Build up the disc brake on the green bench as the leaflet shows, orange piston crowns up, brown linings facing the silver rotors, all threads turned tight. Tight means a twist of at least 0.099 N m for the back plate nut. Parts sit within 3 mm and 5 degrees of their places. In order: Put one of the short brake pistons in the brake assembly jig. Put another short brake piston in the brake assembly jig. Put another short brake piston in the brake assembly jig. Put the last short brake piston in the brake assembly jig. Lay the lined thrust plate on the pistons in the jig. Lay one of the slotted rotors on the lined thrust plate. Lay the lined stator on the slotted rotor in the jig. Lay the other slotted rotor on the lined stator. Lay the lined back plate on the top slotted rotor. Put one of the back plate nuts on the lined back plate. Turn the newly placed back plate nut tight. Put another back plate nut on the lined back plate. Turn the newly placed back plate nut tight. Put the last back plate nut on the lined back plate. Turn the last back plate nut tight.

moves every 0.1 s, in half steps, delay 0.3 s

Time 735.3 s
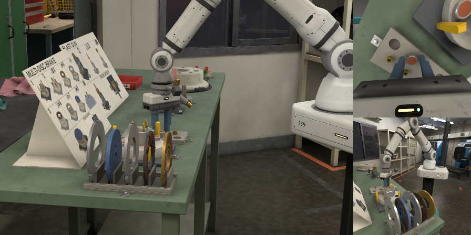C515 R487630693501600500420500440029e548501693

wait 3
R500484500
R501466497
R498440487
R497420475
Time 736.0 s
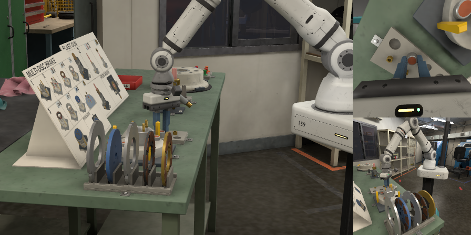C515 R487630693501600500420500440022e548501693

R495406453
R492404435
R491418418
R489438405500500500500
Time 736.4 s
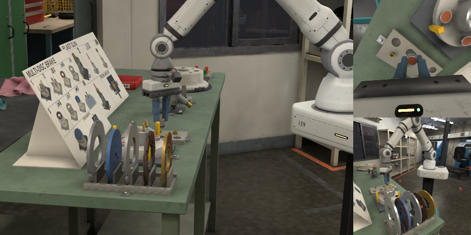C515 R487617690500600500420500440022e554496692

R487462393
R486480385
R486500386
R487514397
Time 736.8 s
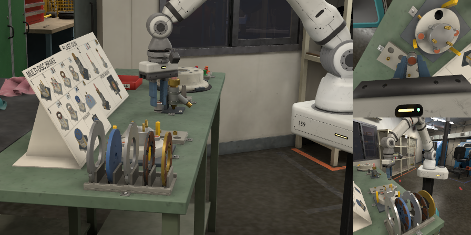C515 R485602672500600501420501440022e560490685

R490530420
R493544445
R498562472
R499568489
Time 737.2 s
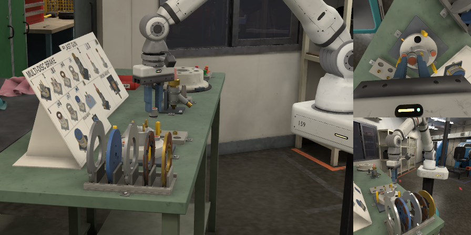C515 R482602650501600501420501440022e558494674

R499558498
R500538500
R501518502
hold
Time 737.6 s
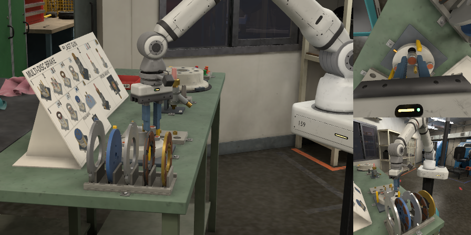C515 R481614645501600501420501440022e553500669

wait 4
R500500500
R501504502
R501508502
R501510502
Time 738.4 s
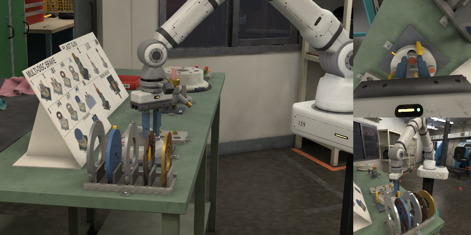C515 R481618645500600500420500440022e551502669

R500510500
R502512499
R502512499
R500512500
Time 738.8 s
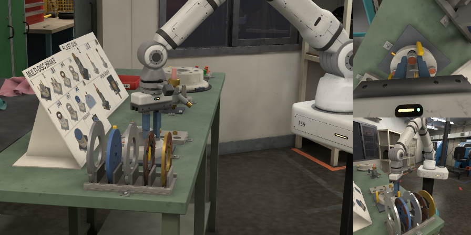C515 R481619645500600500420501440022e551503669

R500512500
R500514500
R500512500
R502510499
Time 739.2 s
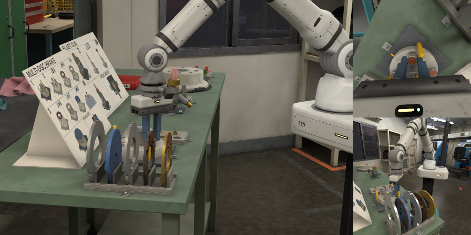C515 R481621645500600500420500440022e550504668

R500510500
R500508500
hold
hold
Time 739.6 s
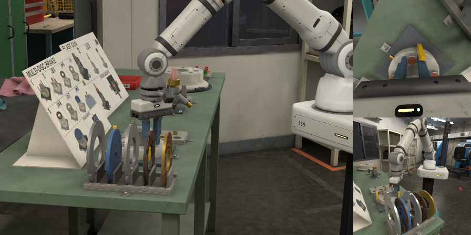C515 R481624645500600500420501440022e549506668

hold
R502500499498500501510
R502500499498500501509
R502500499500500500500
hold
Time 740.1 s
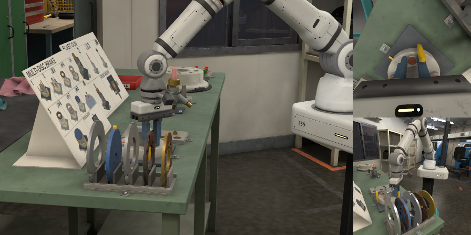C515 R481625645500600500420500440022e548506668

hold
hold
R501492502
R501480502
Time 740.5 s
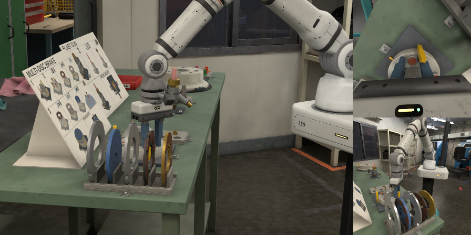C515 R482626645500600500420500440031e549506668

R500460500
R499442498
R501424493497502499500
R505416484495508498500
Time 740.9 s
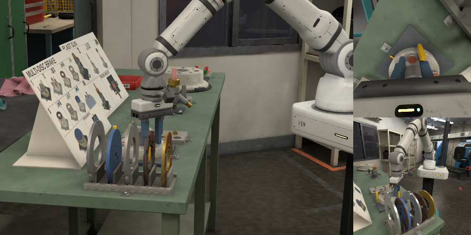C515 R482623645500600500420500440031e549505668

R515420462489522496500
R523434438482534495500
R531450409475548494500
R537462393470558493500
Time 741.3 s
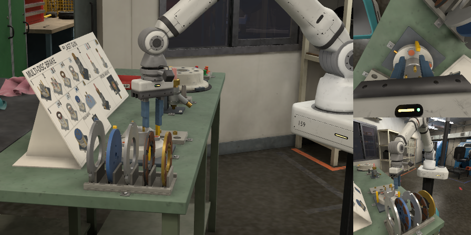C515 R482608643501600497417499444031e554499670

R539470385466562490500
R534472388467562492500
R527482404472552494500
R521490425478540495500
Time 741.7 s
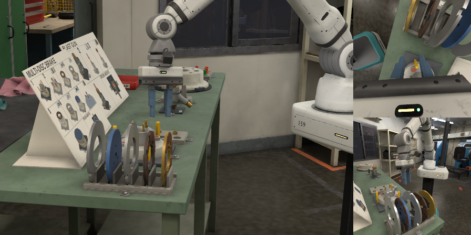C515 R489598624501598480403496476031e561493668

R512504452485524496500
R506512471492512497500
R502514486
R501510493
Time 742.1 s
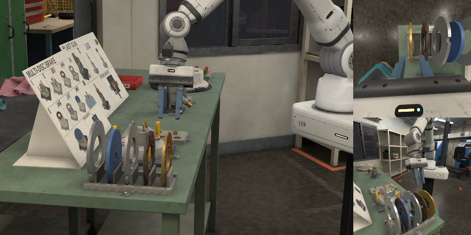C515 R494595606495593463401499510031e566490664

R499504498498500501500
hold
hold
hold
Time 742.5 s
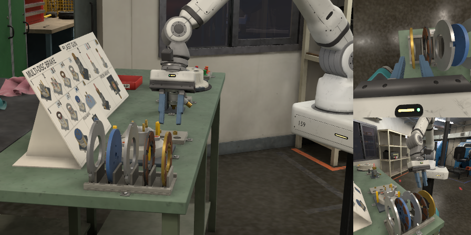C515 R494597603495592462401500513031e566491662

R499504498
R500508496
R498518492502502499500
R499526489
R497534486
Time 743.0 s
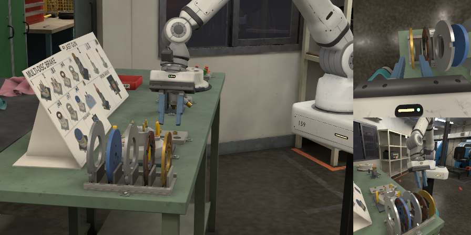C515 R494598603495592461401500513031e565492662

R497534486
R498528487
R501520493
hold
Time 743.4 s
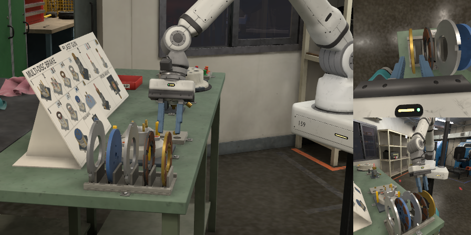C515 R494603600495592462401500514031e563494660

R500502500
hold
R500500500500500500469
hold
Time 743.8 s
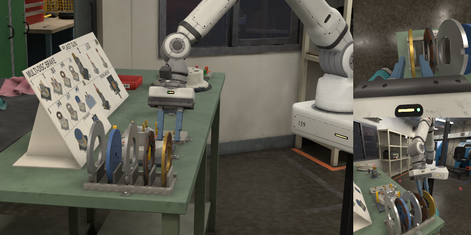C515 R493607599495592462401500514031e562497658

hold
hold
hold
hold
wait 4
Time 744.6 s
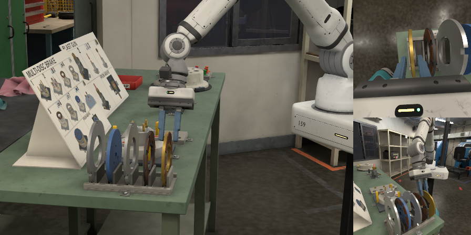C515 R493607599495592462401500514020e561497658

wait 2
R500486500
R501468502
R501440511
R504418527
